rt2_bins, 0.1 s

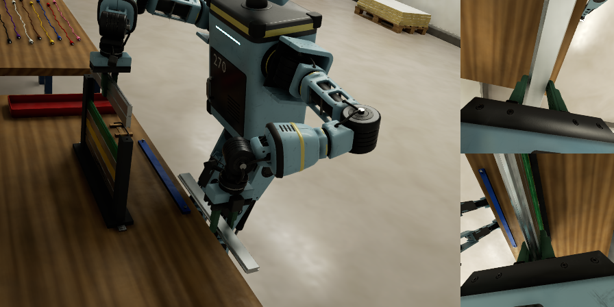R 493 2 333, 0 0 -100, 100 0 0, 14. L 339 529 206, 0 0 -100, -100 -2 0, 38. Base. Camera 889 1297 946, -49 -72 -49, -87 46 20

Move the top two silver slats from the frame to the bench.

0 115 128 130 128 128 128 255 128 128 128 128 128 128 255 128 128 128
